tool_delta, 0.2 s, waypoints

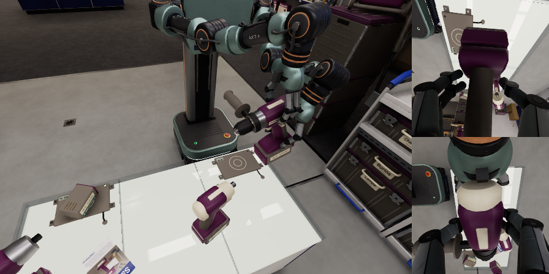R 219 350 465, 0 100 1, 37 1 -93, 47, tips 0 -30 145, 12 34 147, -12 36 147. L 257 465 478, -44 89 -15, 39 3 -92, 61, tips 0 42 145, 12 -39 147, -12 -33 146. Camera 746, 2 71 71, 100 -3 0

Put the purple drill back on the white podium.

R502499490499500500485t500527490i500475493m500484496 L502498503500501500523t500512500i500487500m500482500
